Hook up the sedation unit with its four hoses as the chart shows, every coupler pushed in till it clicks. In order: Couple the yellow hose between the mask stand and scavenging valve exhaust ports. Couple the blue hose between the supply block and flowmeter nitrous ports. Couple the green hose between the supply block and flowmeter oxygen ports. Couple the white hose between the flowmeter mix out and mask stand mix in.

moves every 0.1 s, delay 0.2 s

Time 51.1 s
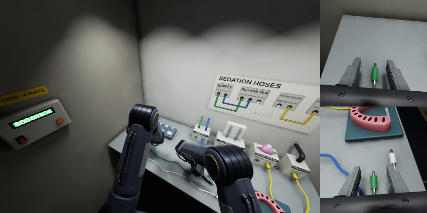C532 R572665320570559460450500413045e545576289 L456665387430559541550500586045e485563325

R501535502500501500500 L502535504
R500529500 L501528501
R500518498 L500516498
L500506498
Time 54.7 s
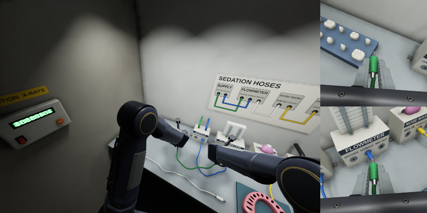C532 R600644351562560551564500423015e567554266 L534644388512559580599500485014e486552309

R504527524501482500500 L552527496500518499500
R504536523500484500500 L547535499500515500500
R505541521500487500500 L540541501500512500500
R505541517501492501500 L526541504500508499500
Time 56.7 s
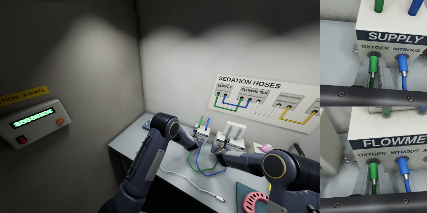C532 R607669374539560570587500452015e582574284 L569669395539560570587500451014e505575326

R503500504 L502500505
R500500499 L499500500
R498500496 L498500497
L498500497
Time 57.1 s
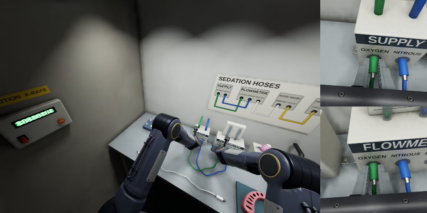C532 R607669375539560570587500451015e582574284 L570669396539560569587500451014e505575326

hold
hold
hold
R499499497500500500516 L498500498500500500516
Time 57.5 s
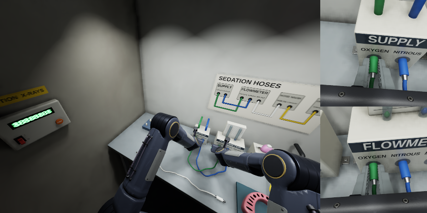C532 R606669373539559571588500452015e582574282 L569669394540559570587500451014e503574326

hold
hold
hold
hold
L500501499
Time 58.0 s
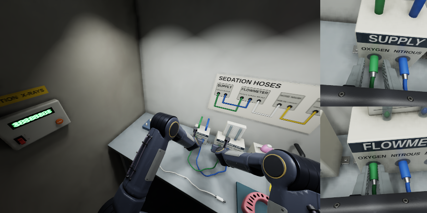C532 R606669373539559571588500452026e582574282 L569669394540559570587500451030e503574326

R499499498500500500515e493498501 L499499499500499500515
R497487491500502500500e488486494 L491487493500498500500
R493473481500504500500 L481473487500496500500
R492466471500509500500 L467466485500492500500
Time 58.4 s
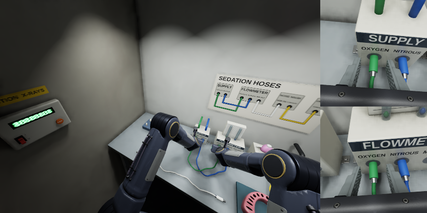C532 R606667372540559570587500451046e580572281 L568667393539560570588500452045e502572324

R493470465499513500500 L457469486500487500500
R495477463499516500500 L449476489500484500500e483473475
R497482462499518500500 L446482491500482500500
R497487462499520500500 L443487492500480500500
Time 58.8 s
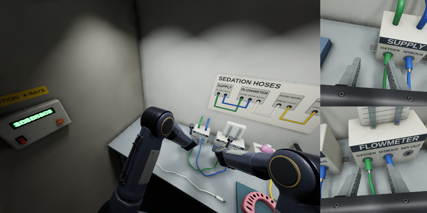C532 R603654359550559563578500438046e571560272 L552654388528559576594500466045e495560315

R497491464500520500500 L445491493499480501500
R497494465500520500500 L445494494499480501500
R497496465500520500500 L446496494500480500500
R495498467499520500500 L447498494500480500500
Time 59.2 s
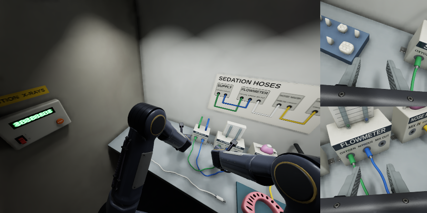C532 R602649345565560547558500419046e566554267 L530649385506560580600500493045e488553309

R494499469499520501500 L449499494500480501500
R493500469499521501500 L450499493500480501500
R492500469500520500500 L452500492500480500500
R491501471500520500500 L454501491499480500500
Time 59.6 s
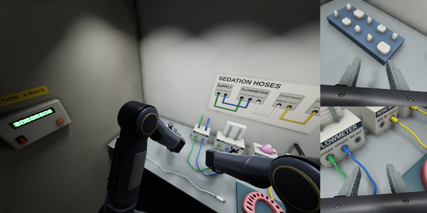C532 R600648332575561526533500406046e562553266 L509648383483560578598500521045e483551308

R490502472500520500500 L456502491499480500500
R488504472499520500500 L456503490500480500500
R485504473499520500500 L458504489500480500500
R484505474500520501500 L460505487500481500500
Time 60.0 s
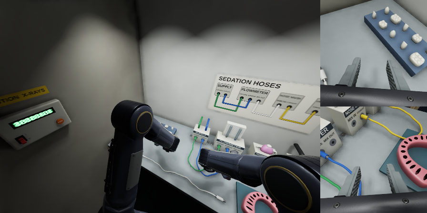C532 R596648320579561505506500400046e558554267 L490649380463561570588500547045e479550307

R483507474500520501500 L461506486500480500500
R481509475500519500500 L463508485500480500500
R479512476500520500500 L465511485500480501500
R478517478500520500500 L468517484499481501500
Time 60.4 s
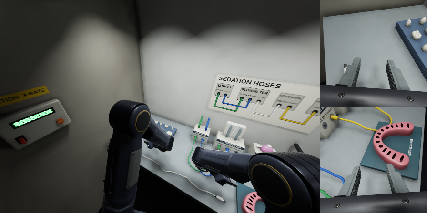C532 R589651310577561483478500402046e555556271 L474651375445561557572499570045e478550309

R477524480500519501500 L471524483499482500500
R481530484500514501500 L478530486500485500500
R488530490500509500500e489517518 L487530491500491500500e519516517
R495521495 L495520495500496500500
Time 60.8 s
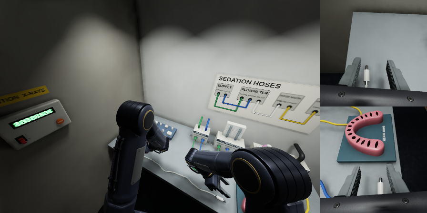C532 R580660302570562464454500411046e551562278 L462660369432561541552500585045e483555315

hold
L500501498
hold
R500504499500500500478 L501503499500500500478
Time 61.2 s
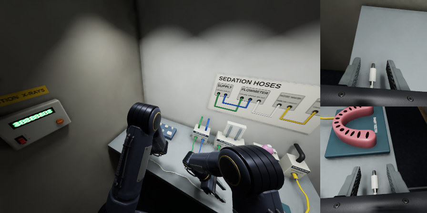C532 R578665301569561461451500413046e548565281 L461665368431561539549500587045e486558318

R500517500 L502515500
R499530501 L502529500
R499535502500500501500 L501534500500501500500
R499530500 L501529499500501499500
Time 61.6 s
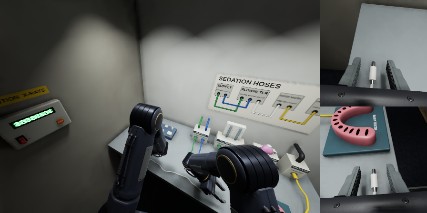C532 R578671302569561461451500413046e547569285 L461671368431561539549500587045e490562322

R500518499 L500517498
hold
hold
R500501498500500500477 L501500499500500500477
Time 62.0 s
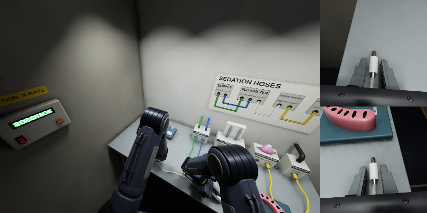C532 R578679302569561461451500413024e546575288 L461679368431561539549500587023e494568325

hold
hold
R500501499
hold
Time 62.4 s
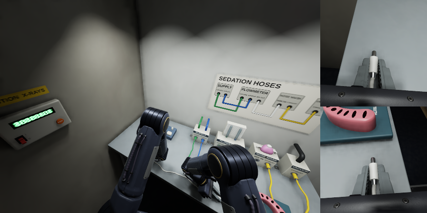C532 R578679302569561461451500413015e546575289 L461679368431561539549500587014e494568326

hold
R502484499500499500500 L502483499
R505466499501498500500 L505466499500502500500
R512454499501496500500 L512454499501504500500
R520452499500493500500 L519452499500507500500
R529455500500490500500 L530455500500510500500
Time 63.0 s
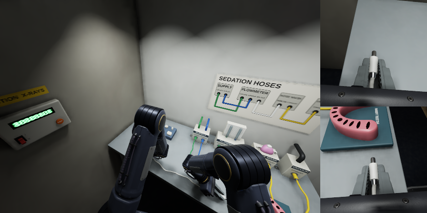C532 R580667302570562464454500411015e549566282 L464667368433561541552500585014e488559318

R535460501500487499500 L538459499500513501500
R539468502500485499500 L545468499501515501500
R542474503500483499500 L551473499501517500500
R541481503500483500500 L553481498500517500500
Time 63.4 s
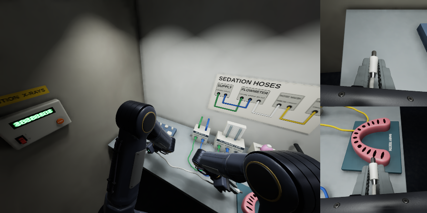C532 R594650303575562476470500405015e557554268 L479650368441561552566500575014e482550307

R540485504500482500500 L555485496500517500500
R539488505500482500500 L558489495500517500500
R537491505500482500500 L559491495500518500500
R534494506501483500500 L558494495500517500500
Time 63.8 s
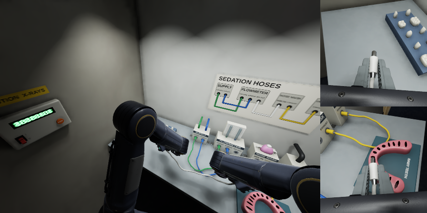C532 R610643305578562495494499400015e566548257 L501643367455561565582500557014e484548302

R532496507501483500500 L558496494500517499500
R531498507501483499500 L559498493500517499500
R529498508500483499500 L558499492500517500500
R527500508500484500500 L557501492500516500500
